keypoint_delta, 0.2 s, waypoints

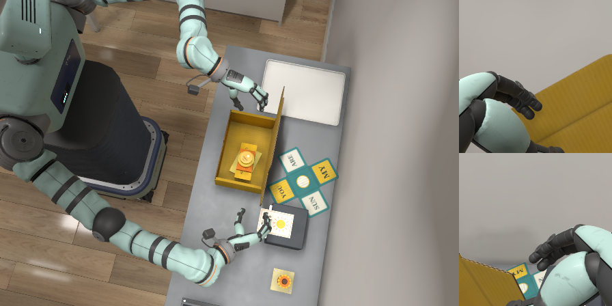R 61 1075 133, 20 45 87, 98 -1 -22, 48, tips 13 10 105, 18 70 106, 4 71 105. L 53 977 401, 31 86 -42, -91 39 13, 45, tips 13 -11 104, 17 -69 105, 3 -68 105. Base. Camera 1280, 0 96 27, 100 0 0

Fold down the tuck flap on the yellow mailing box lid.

R508506501509500497491501501t500501500i500498500m500498500 L532483466509499501498499497t500499500i500501500m500501500 B500500500
